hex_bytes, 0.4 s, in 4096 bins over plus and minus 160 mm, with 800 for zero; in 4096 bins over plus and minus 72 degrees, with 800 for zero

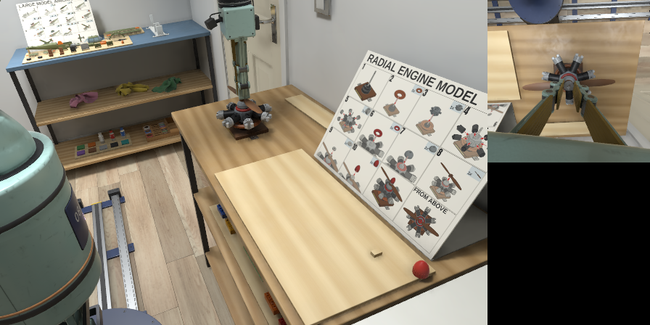R -40 417 1073, 0 100 0, -20 0 98, 25. Camera 1353, -5 53 84, 100 9 0

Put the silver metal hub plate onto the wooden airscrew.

800800800800800800C56
